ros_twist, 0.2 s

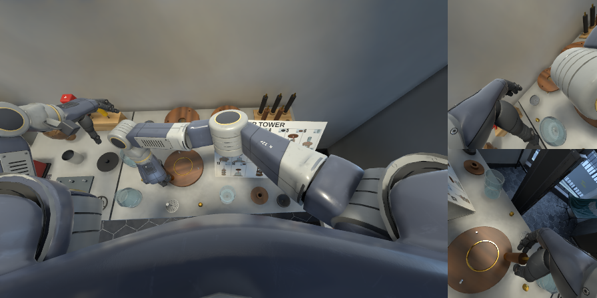R 283 231 134, 24 10 -97, -89 -37 -26, 30, tips 15 24 125, 24 69 126, 7 69 125, -10 40 66, -22 39 59. L 400 372 313, 5 -1 -100, -96 27 -6, 96, tips 15 12 123, 21 -106 124, 4 -106 125, -13 -107 122, -28 -104 102. Base. Head -3 66. Camera 92 0 767, 41 -2 -91, -5 -100 0

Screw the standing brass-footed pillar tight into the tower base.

right_twist: {linear: {x: -0.002, y: -0.003, z: 0.001}, angular: {x: -0.01, y: 0.02, z: 1.24}}
right_gripper: {position: 0.031}
right_thumb: {thumb_x: 0.000, thumb_y: 0.000, thumb_z: 0.000}
right_index: {index_x: 0.000, index_y: 0.000, index_z: 0.000}
right_middle: {middle_x: 0.000, middle_y: 0.000, middle_z: 0.000}
right_ring: {ring_x: 0.000, ring_y: 0.000, ring_z: 0.000}
right_little: {little_x: 0.000, little_y: 0.000, little_z: 0.000}
left_twist: {linear: {x: 0.000, y: 0.000, z: 0.000}, angular: {x: 0.00, y: 0.00, z: 0.00}}
left_gripper: {position: 0.096}
left_thumb: {thumb_x: 0.000, thumb_y: 0.000, thumb_z: 0.000}
left_index: {index_x: 0.000, index_y: 0.000, index_z: 0.000}
left_middle: {middle_x: 0.000, middle_y: 0.000, middle_z: 0.000}
left_ring: {ring_x: 0.000, ring_y: 0.000, ring_z: 0.000}
left_little: {little_x: 0.000, little_y: 0.000, little_z: 0.000}
cmd_vel: {linear: {x: 0.000, y: 0.000}, angular: {z: 0.00}}
head: {pan: 0.00, tilt: 0.00}
